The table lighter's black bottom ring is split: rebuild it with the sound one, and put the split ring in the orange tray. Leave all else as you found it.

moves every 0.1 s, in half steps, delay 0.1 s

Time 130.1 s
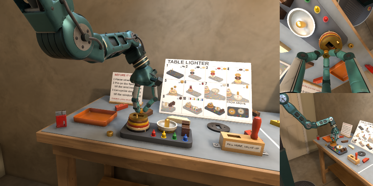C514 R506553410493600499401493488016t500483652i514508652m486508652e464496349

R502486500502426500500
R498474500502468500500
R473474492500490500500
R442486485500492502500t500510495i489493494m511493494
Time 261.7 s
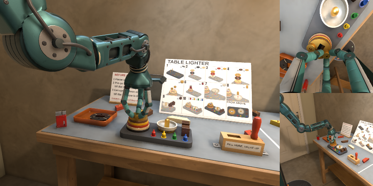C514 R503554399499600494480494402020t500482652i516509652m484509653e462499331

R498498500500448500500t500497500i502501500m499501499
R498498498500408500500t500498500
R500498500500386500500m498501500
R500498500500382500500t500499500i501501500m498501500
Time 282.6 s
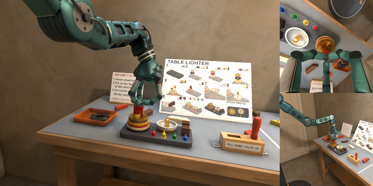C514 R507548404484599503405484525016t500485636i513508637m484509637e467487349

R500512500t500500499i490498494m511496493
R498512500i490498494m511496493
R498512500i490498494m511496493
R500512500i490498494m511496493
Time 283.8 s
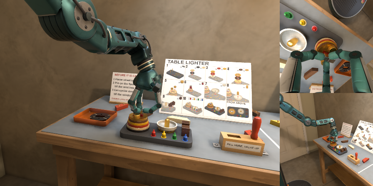C514 R507555404484599503405484525016t500486635i513508637m484509637e467486350

Ri491495494
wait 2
Rt500501499i495498497m505497497
Rt500500499i499500500m501500500
Rt500499500i501500500m499500500
Rt500498500i502501500m498501500
Rt500497501i503501500m497501500
R500502500t500497500i503502500m497502500
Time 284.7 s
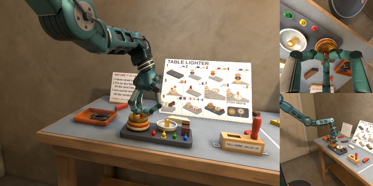C514 R507555404484599503405484525020t500484635i515509637m482510637e467486349

Rt500491500i508505499m493504499
Rt500486502i512507499m489506501
Rt500484506i515509506m485508509
Rt500485511i513508511m487507512
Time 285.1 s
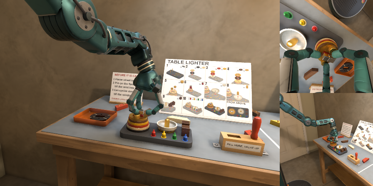C514 R507555404484599503405484525044t500470638i526515638m473515638e467486350

Rt500490509i509505509
Ri507504506m488507508
R496512501498500502500i508504505m487508507
Ri508505504m485509506
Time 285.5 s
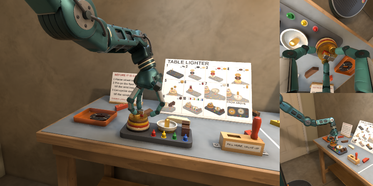C514 R507554403484599503405484525055t500460647i531518645m472516645e468486350

R496514501i508505504m484509506
Ri502501501m482510506
Ri498499499m480511506
Ri497498498m479512506
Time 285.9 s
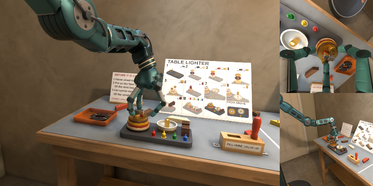C514 R507554403484599504405483525061t500460647i537521649m471517646e468486349

Rm478513505
Rm477513505
R495506505m476514505
R493490507m475515505
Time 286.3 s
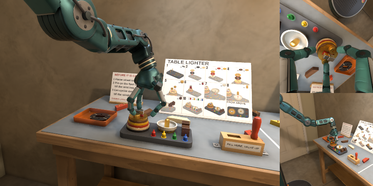C514 R507553403484599504405483525060t500460647i535520647m470517647e468486349

R495466503m474515504
R503440492m491505500
R515426470m512493496
R524426445m517490496
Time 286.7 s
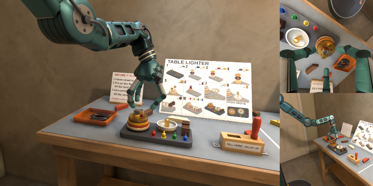C514 R508543402484599503405484525074t500460647i535520647m452528651e467488347

R531434430m513492497
R533442430
R527456441
R518470458
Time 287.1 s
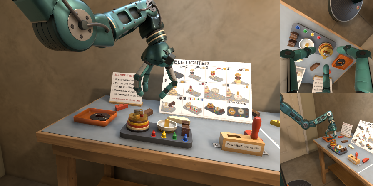C514 R513532389484599503405483525065t500460647i535520647m464521648e469491341

R510482475
R506492489
hold
R500500500
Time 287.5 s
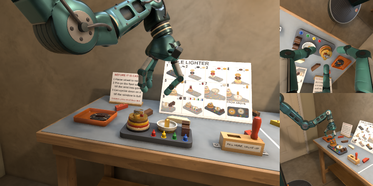C514 R515529384483599503405483525064t500460647i535520647m464521648e470492339

hold
hold
hold
hold
hold
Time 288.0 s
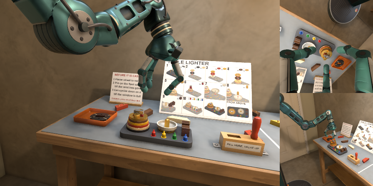C514 R515529384483599502405483525064t500460647i535520647m464521648e470492339

hold
hold
hold
hold
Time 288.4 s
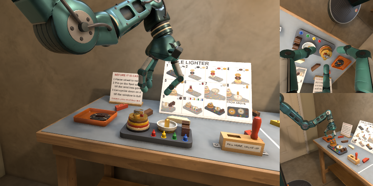C514 R515529384483599502405483525064t500460647i535520647m464521648e470492339

hold
hold
hold
hold
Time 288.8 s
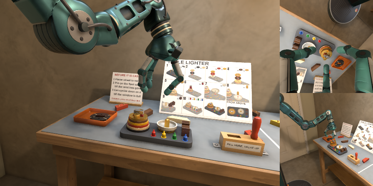C514 R515529384483599502405483525064t500460647i535520647m464521648e470492339

done
